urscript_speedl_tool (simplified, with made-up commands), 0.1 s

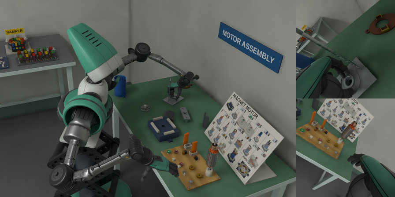R 78 992 940, 1 100 1, 94 -1 35, 96, tips 16 -23 118, 21 116 118, 4 117 119, -12 117 116, -28 113 96. L 215 1134 1791, -8 100 -6, 61 0 -79, 32, tips 14 -24 125, 24 -71 126, 6 -71 126, -10 -40 66, -21 -39 59. Base. Camera 1161, 2 54 84, 100 -3 0

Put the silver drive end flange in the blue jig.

right: speedl(in_tool([0.000, 0.000, 0.000, 0.00, 0.00, 0.00]), a=5)
right: rq_move(0)
right: set_thumb([0.000, 0.000, 0.000])
right: set_index([0.000, 0.000, 0.000])
right: set_middle([0.000, 0.000, 0.000])
right: set_ring([0.000, 0.000, 0.000])
right: set_little([0.000, 0.000, 0.000])
left: speedl(in_tool([0.000, 0.000, 0.000, 0.00, 0.00, 0.00]), a=5)
left: rq_move(220)
left: set_thumb([0.000, 0.000, 0.000])
left: set_index([0.000, 0.000, 0.000])
left: set_middle([0.000, 0.000, 0.000])
left: set_ring([0.000, 0.000, 0.000])
left: set_little([0.000, 0.000, 0.000])
set_base([0.000, 0.000, 0.00])
